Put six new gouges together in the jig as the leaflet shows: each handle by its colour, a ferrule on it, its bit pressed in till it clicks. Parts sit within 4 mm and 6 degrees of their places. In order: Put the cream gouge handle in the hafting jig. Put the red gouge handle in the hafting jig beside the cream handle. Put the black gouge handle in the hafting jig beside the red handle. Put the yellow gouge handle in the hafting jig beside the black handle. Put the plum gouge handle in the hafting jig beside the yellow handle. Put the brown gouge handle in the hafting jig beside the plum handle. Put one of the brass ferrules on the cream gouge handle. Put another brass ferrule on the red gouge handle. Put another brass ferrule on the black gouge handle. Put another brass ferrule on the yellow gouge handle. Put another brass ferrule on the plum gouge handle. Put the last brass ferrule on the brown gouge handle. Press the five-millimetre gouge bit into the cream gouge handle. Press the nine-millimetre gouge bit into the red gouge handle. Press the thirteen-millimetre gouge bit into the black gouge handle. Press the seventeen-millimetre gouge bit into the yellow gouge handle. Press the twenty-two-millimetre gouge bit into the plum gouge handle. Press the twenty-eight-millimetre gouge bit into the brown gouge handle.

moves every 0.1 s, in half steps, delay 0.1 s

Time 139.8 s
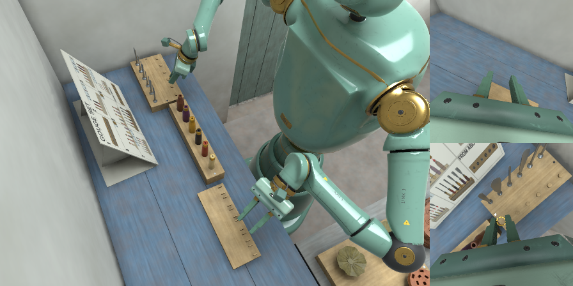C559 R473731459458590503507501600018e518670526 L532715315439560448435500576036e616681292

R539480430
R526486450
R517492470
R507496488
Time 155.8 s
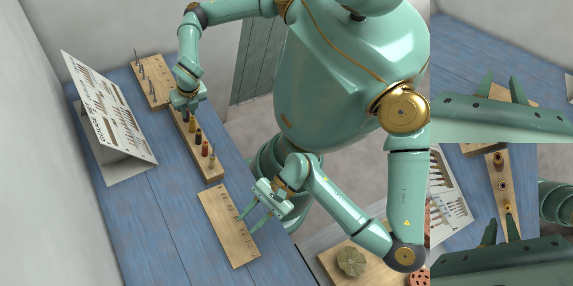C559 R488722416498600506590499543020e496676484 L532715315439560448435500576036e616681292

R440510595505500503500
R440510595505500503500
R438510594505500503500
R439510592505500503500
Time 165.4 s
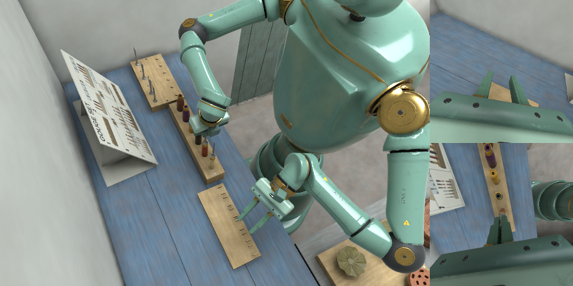C559 R504719393493598520590498544004e493669452 L532715314439560448435500576036e616681292

R500496500
hold
hold
hold
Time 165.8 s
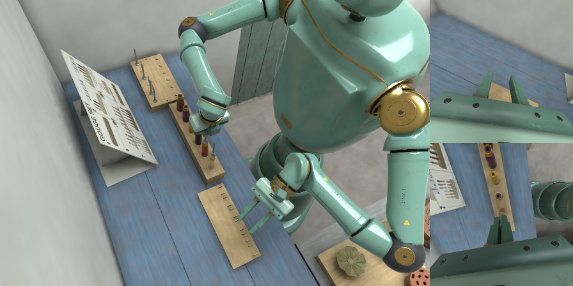C559 R504718393493598520590498544004e493668452 L532714315439560448435500576036e616681292

R500504500
R500508500
hold
R502504501500500500516
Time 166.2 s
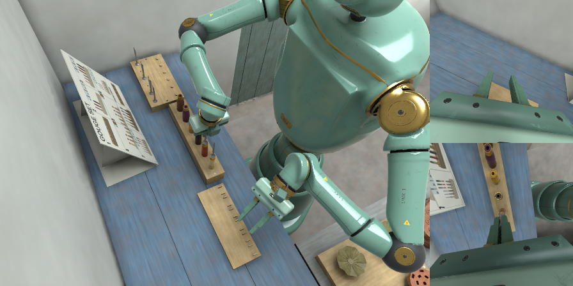C559 R504719393493598520590498544004e493669452 L532715315439560448435500576036e616681292

hold
hold
hold
R499500502
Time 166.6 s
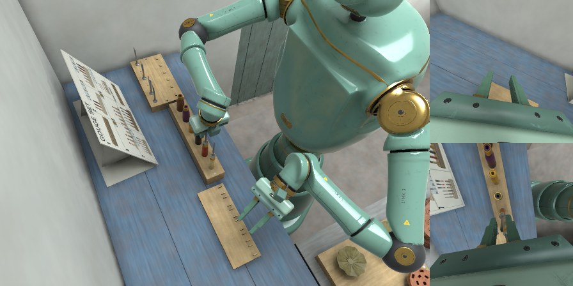C559 R504720393493598520590498544020e493669453 L532715315439560448435500576036e616681292

R494496515
R485494531
R469496551498500499500e493506561
R454502568497500498500e498514581
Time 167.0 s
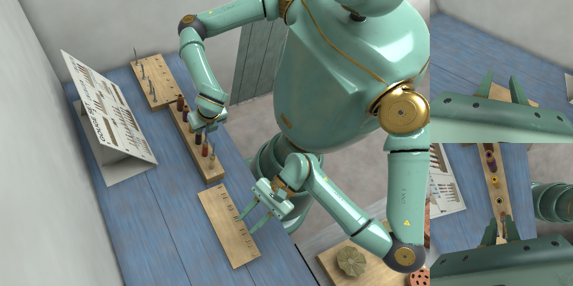C559 R502719397493598520590498544020e492668456 L532715314439560448435500576036e616681292

R442510578494500499500e504520594
R436516581492500498500e512524596
R435518578492500498500e520526591
R433518577492500498500e524522584
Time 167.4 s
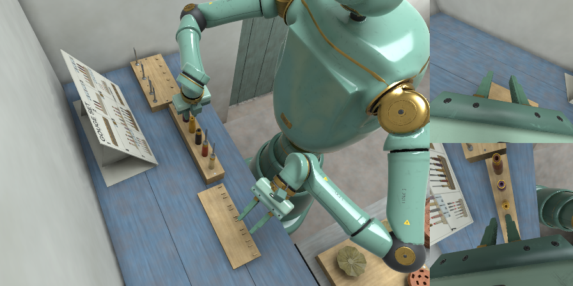C559 R489721414495599515590498544020e493673475 L532715315439560448435500576036e616681292

R432518579492502498500e526516579
R434516580492502498500e526512572
R434516580492500498500
R435518578492500498500
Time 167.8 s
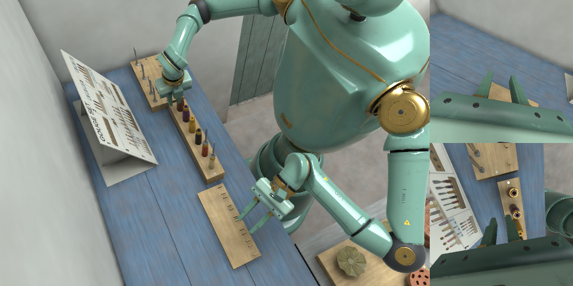C559 R475725430497600509590499543020e498676492 L532715315439560448435500576036e616681292

R433516577492500498500
R436516576494500499500
R443516569494500499500
R451512558493500501500
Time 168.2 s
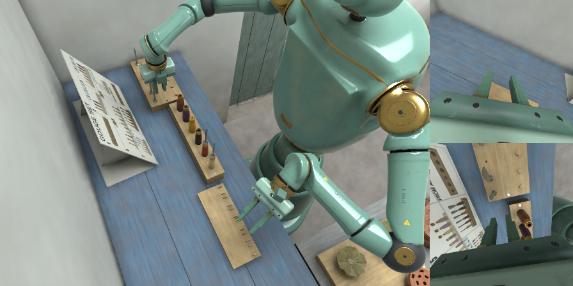C559 R461728447500600503590499543020e503676503 L532714315439560448435500576036e616681291

R466508540
R482504524497500501500
R491502511
hold
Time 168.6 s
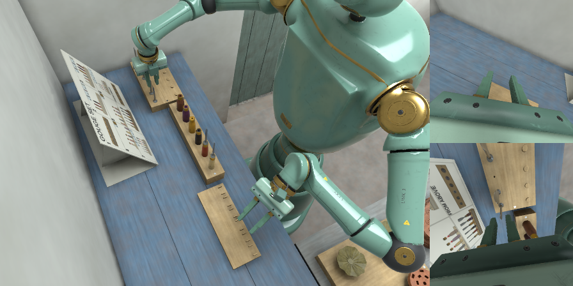C559 R455730454500600500590500543020e505676507 L532715315439560448435500576036e616681292

R500500500
hold
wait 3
R500514500
R501530498
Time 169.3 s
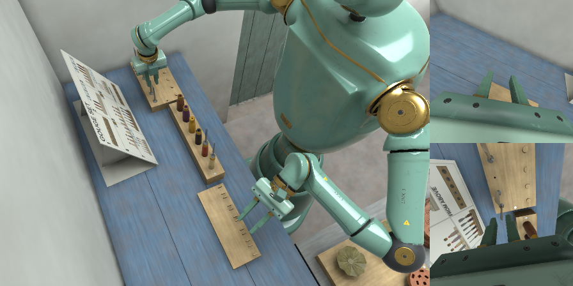C559 R455730454500600500590500543020e505676507 L532715315439560448435500576036e616682292

R501546498
R500552500
R500544500
R502530501
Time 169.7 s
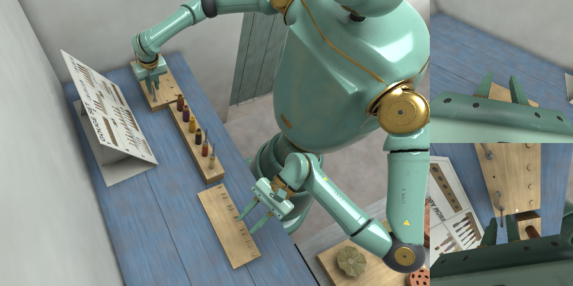C559 R455739454500600500590500543020e506680505 L532715315439560448435500576036e616682292

R502514501
hold
R500500500
R500500500500500500480
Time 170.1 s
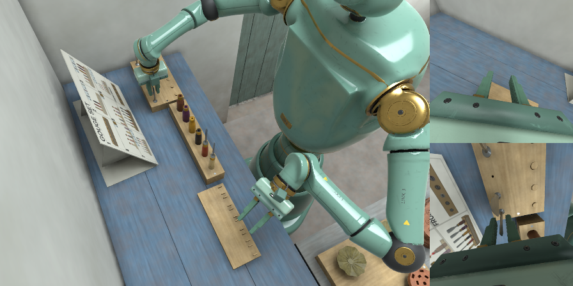C559 R455743454500600500590500543020e507681505 L532715315439560448435500576036e616681292

hold
hold
hold
R500496500
R500484500
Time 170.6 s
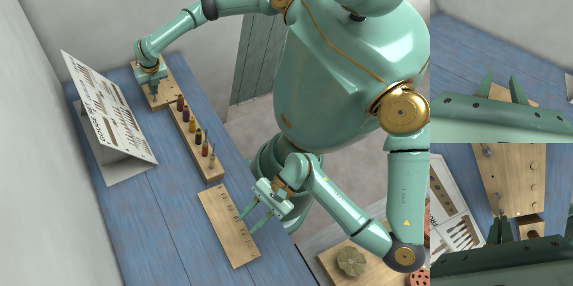C559 R455743454500600500590500543004e507681505 L532715315439560448435500576036e616681292

R501466498
R504442493
R512426484
R533432461
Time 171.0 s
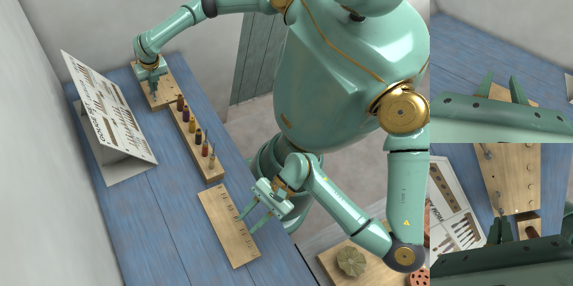C559 R455736454499600500590500543004e506678506 L532715315439560448435500576036e616682292

R552448440
R562458427
R564460424
R566460424e479496460
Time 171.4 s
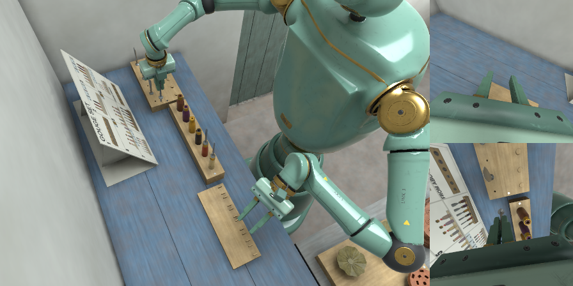C559 R465724443499600500590501543004e503674504 L532715315439560448435500576036e616682292

R566460424
R567462423
R565462422
R565464422
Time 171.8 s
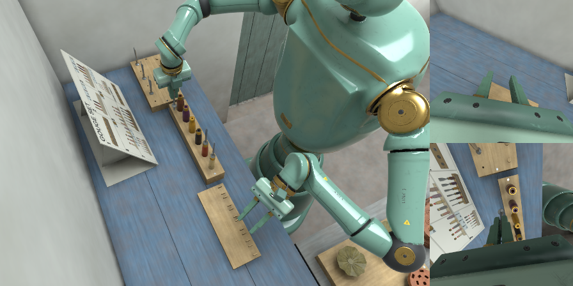C559 R478716427499600500590501543004e498673495 L532715315439560448435500576036e616681292

R566470424
R560480430e483492433
R551488442e488498440
R537496459
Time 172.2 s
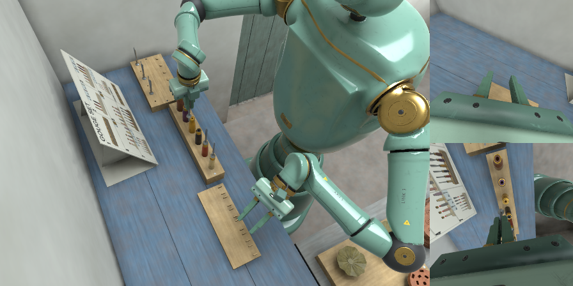C559 R492709411499600500590501543004e492669482 L532715315439560448435500576036e616681292

R522500473
R510500487
hold
hold
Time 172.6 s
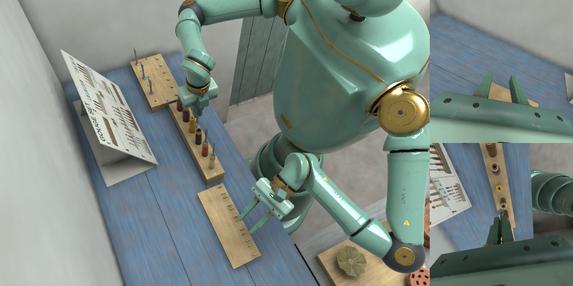C559 R497709404500600500590500543004e491669475 L532715315439560448435500576036e616681292

hold
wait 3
R503504502501500498500
R507510504504500497500
R508512507504500497500
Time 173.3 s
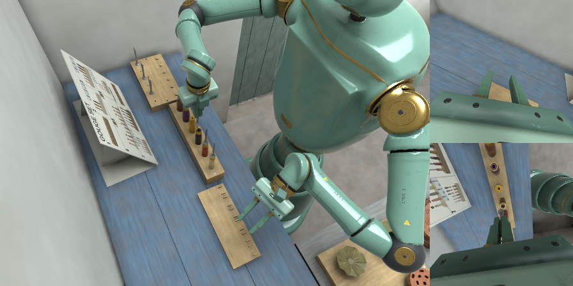C559 R498710405500600500590500543004e491669475 L532715315439560448435500576036e616681292

R507510504
R503510502501500498500
R502510501
R500514500
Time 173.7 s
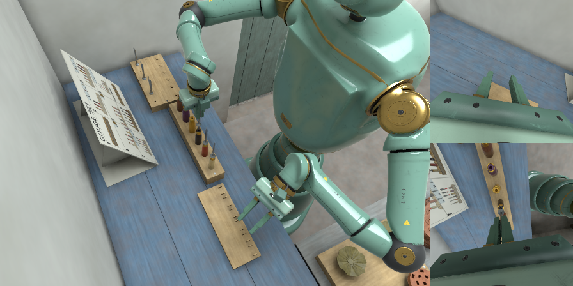C559 R499712405502600502590498543004e492670475 L532715315439560448435500576036e616681292

R500518500
R500522500
R500526500
R502530501
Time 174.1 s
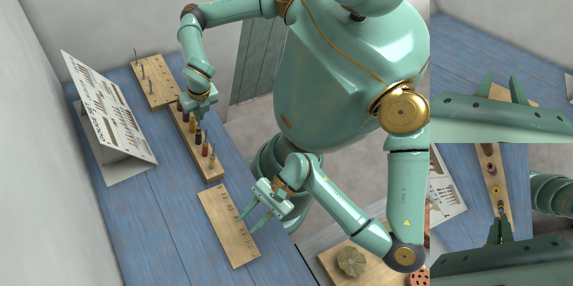C559 R499716405502600502590498543004e493673475 L532714315439560448435500576036e616681292

R502532501
R499530502e512526500
R499528502
R501520503
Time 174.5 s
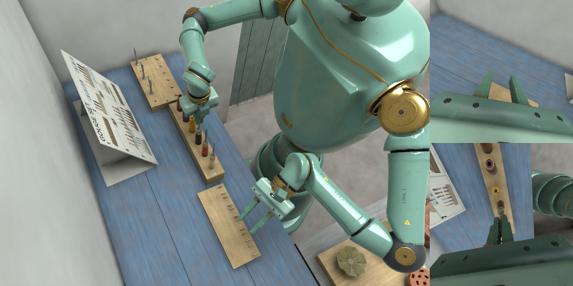C559 R499720405502600501590498543004e494676475 L532715315439560448435500576036e616681292

R501518503
hold
hold
R501510503
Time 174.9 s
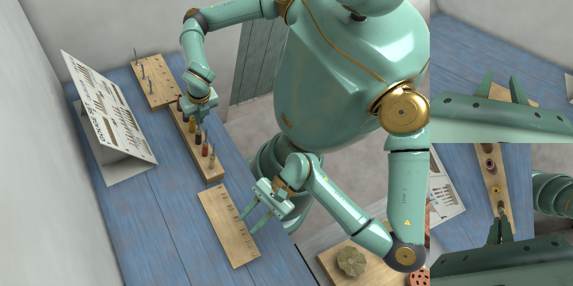C559 R499720405501600501590498543004e495677475 L532715315439560448435500576036e616681292

R501500503
R501494503
R501490503
hold
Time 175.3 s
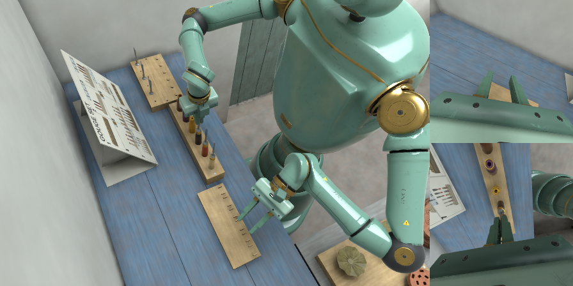C559 R499720405502600502590498543004e494676475 L532715315439560448435500576036e616682292

hold
R499498502
hold
hold
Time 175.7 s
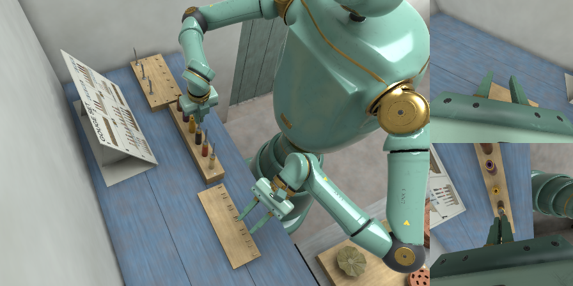C559 R499719405502600501590498543004e494676476 L532715314439560448435500576036e616681292

hold
R500504500
R500508500
hold
R502504501502500501516
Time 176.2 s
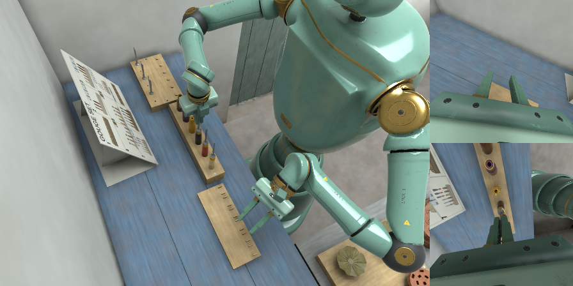C559 R499720405502600502590498543004e494676476 L532715315439560448435500576036e616681292

hold
hold
hold
R498498503
R492496514
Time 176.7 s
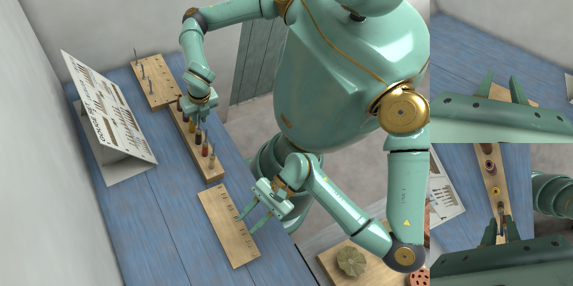C559 R499720405501600502590498543020e494676475 L532715315439560448435500576036e616681292

R486494529
R473496551502500501500
R458500570505500503500e511494561
R447504582507500504500e514494565
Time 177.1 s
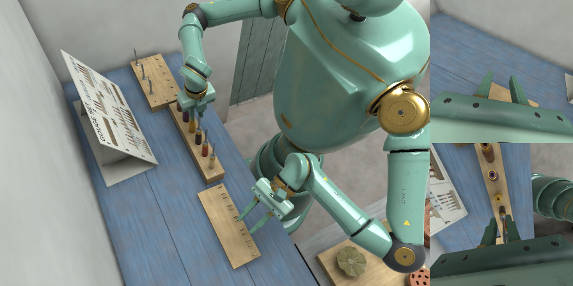C559 R495719411501600503590498543020e495675481 L532715315439560448435500576036e616681292

R443508585510500506500e515492563
R439512587512500507500e516492557
R437510586512500507500
R440510586512500507500
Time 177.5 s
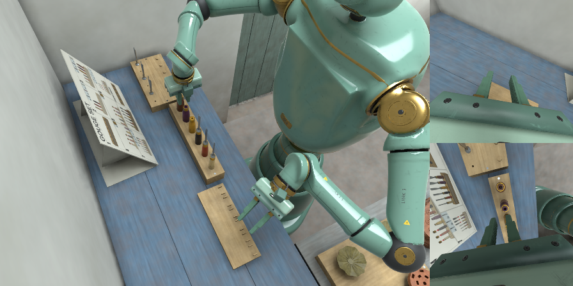C559 R483721429497600509590498543020e498673495 L532715315439560448435500576036e616681292

R439510587512500507500
R439510587512500507500
R439510587512500507500
R440510586510500506500
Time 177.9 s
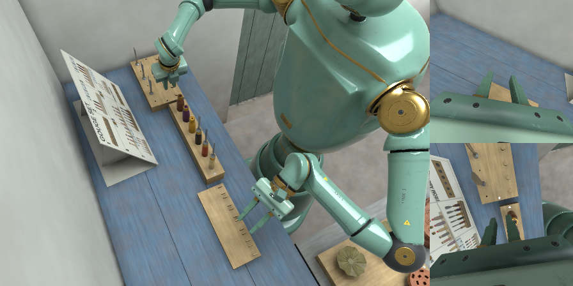C559 R470723448493598518590499543020e502671505 L532715315439560448435500576036e616681292

R439512587510500506500
R440510586512500507500
R438510585512500507500
R438508585511500509500
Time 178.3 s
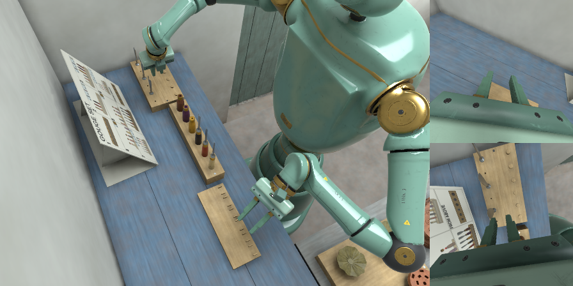C559 R457725466489596525590498543020e505670511 L532715315439560448435500576036e616681292

R440510586511498509500
R440510586511498509500
R441510584512500507500
R447508573510500506500
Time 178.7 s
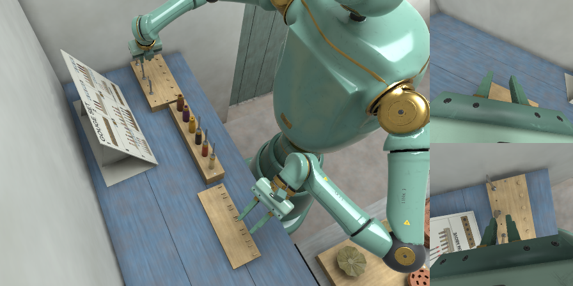C559 R444727485485593533590499544020e507669514 L532715315439560448435500576036e616681292

R455506560508500507500
R469504542506500506500
R482502524
R491500508
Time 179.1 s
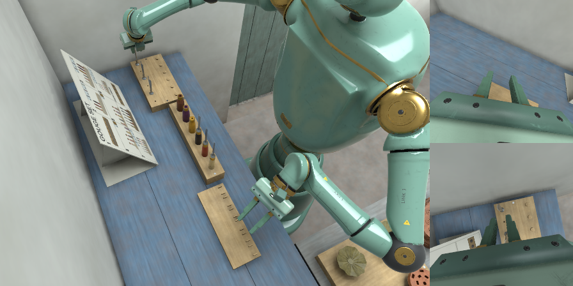C559 R435729498482590539590499543020e506669513 L532715315439560448435500576036e616681292

R496500503
hold
hold
hold
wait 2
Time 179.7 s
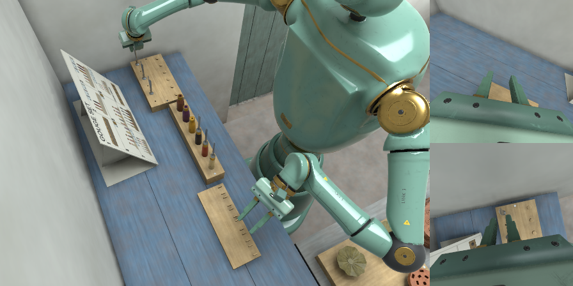C559 R433729500481590539590500543020e506669513 L532715315439560448435500576036e616681292

R499514506
R495530513
R492546518
R490550522
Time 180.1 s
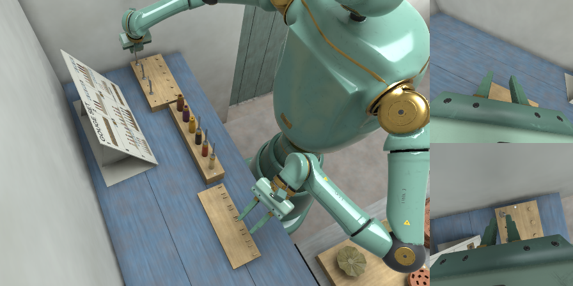C559 R433733501481590539590500543020e506671512 L532715315439560448435500576036e616681292

R492542518
R495530513
hold
R498504503
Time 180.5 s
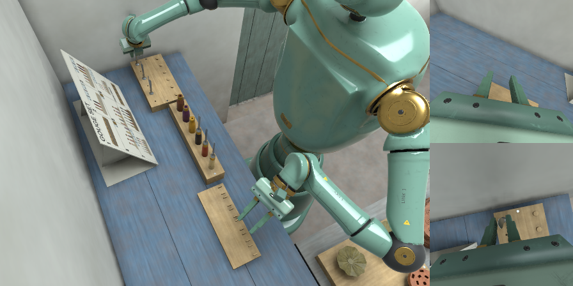C559 R431742505482590539590499543020e506674510 L532715315439560448435500576036e616681292

hold
hold
hold
R502498501502500501480
hold
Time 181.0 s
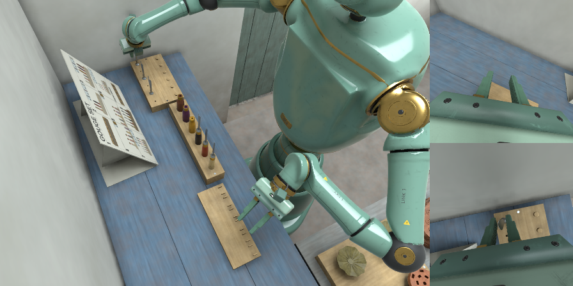C559 R431742505481590539590500543020e506674510 L532715315439560448435500576036e616681292

R500500500
hold
R498492499
R498476499
R502452497
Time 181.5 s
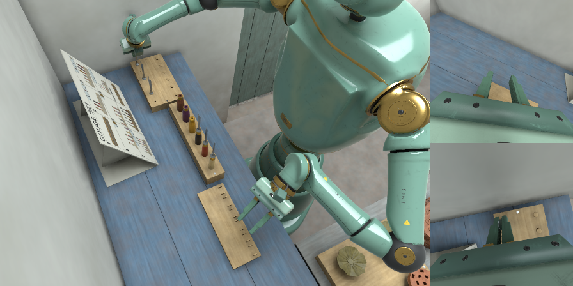C559 R431741505481590540590499543005e506674510 L532715315439560448435500576036e616681292

R504428493
R511416481
R522412464498500499500
R532414451
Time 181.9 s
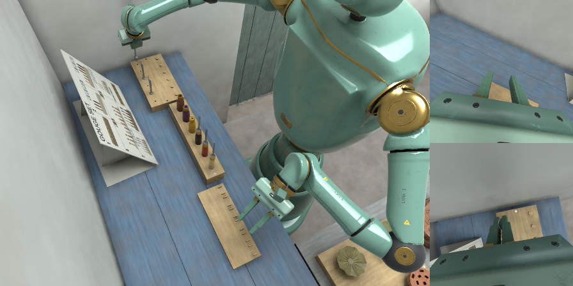C559 R432728503480590540590500544005e507669514 L532715315439560448435500576036e616681292

R539418444
R544432435
R549452425
R554472416
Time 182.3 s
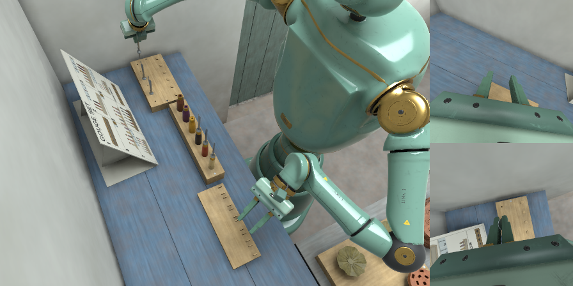C559 R440711491480590539590501544005e506664516 L532715315439560448435500576036e616681292

R559486412
R561496408
R559500412
R558500409
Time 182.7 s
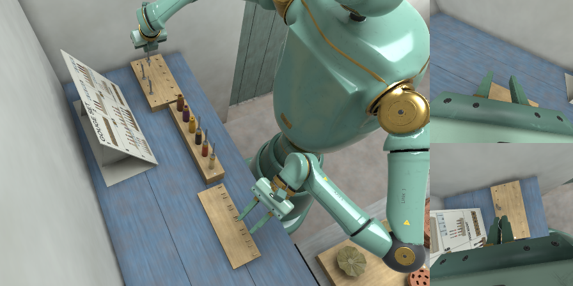C559 R452707473480590539590501544005e503663512 L532715315439560448435500576036e616681292

R558500409e466478451
R561500408e462466444
R560500410e464464438
R561500408e465464427
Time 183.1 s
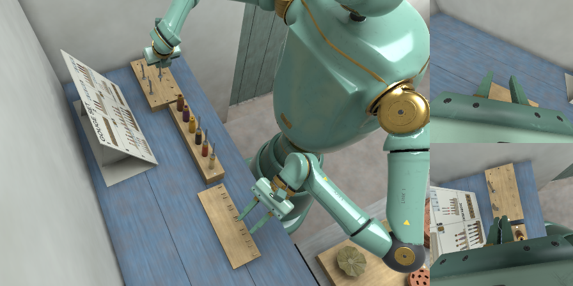C559 R464708454480590539590501544005e496659502 L532715315439560448435500576036e616681292

R561500408
R560500410
R560502410
R555502419
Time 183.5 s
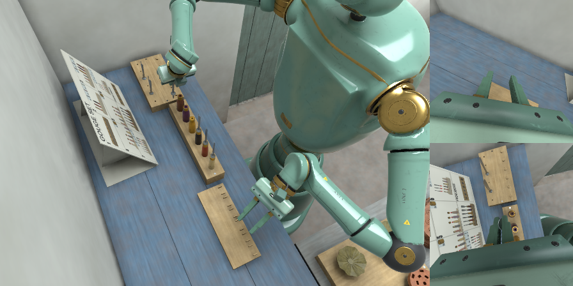C559 R477708435480590539590501543005e489652485 L532715315439560448435500576036e616681292

R548500426
R539500444
R525500464
R514500480e500504479
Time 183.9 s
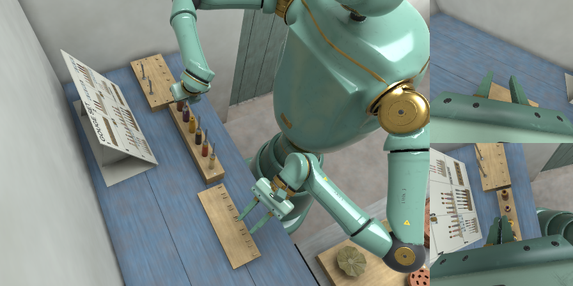C559 R487708420480590540590500543005e487649469 L532715314439560448435500576036e616681292

Re500506491
hold
hold
hold
hold
